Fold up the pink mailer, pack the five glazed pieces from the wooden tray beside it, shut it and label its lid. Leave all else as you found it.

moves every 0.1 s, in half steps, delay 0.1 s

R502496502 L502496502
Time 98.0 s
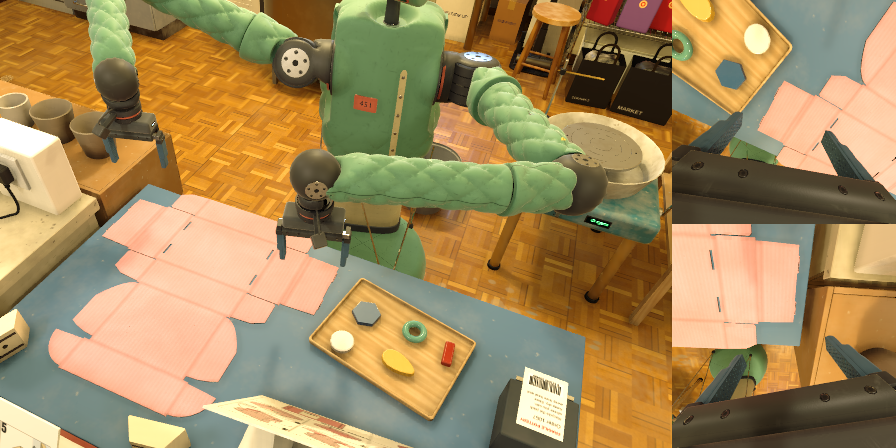C545 R397688487500600500401500511110e365617609 L503687415500600500401500511110e627645435

R502494502 L502494502
R502488502e493502488 L502488502e490496499
R502480502e493492488 L502480502e492488498
R502472502e493482488 L502472502e492480498
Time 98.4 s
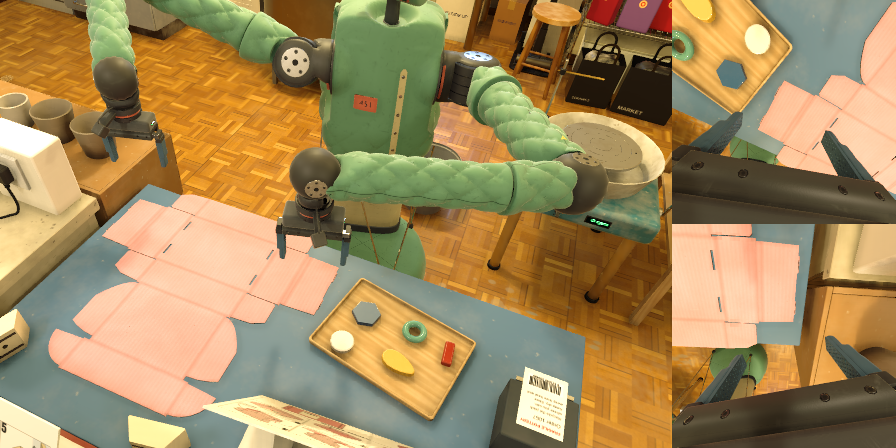C545 R397686487500600500401500511110e365615609 L503685415500600500401500511110e627643435

R502464502e493478488 L502464502e490474499
R502456502e493476488 L502456502e490468499
R502450502e493474488 L502452502e490466499
R502454502e491474488 L502456502e490468499
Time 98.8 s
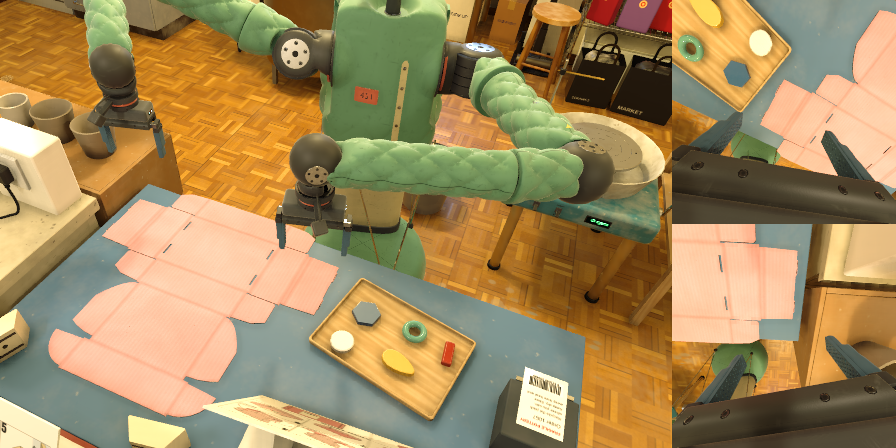C545 R397678487500600500401500511110e365608609 L503676415500600500401500511110e627636435

R502458502e491472488 L502458502e490468499
R502458502e493470486 L502458502e490466499
R502462502e493472486 L502462502e490468499
R502460504e493474488 L502462502e490470499
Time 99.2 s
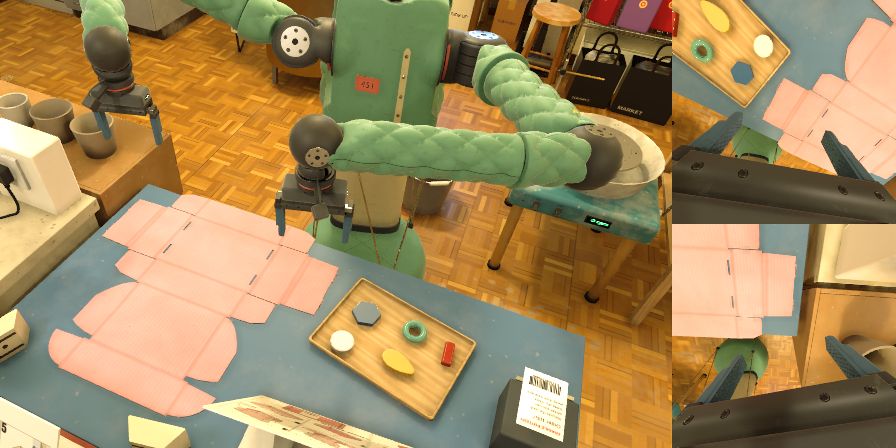C545 R397669487500600500401500511110e365600609 L503667415500600500401500511110e627628435

R502458502e491474488 L502460502e490468499
R502458502e491472486 L502460502e490468499
R502458502e491470486 L502458502e490466499
R502458504e493470486 L502458502e490466499
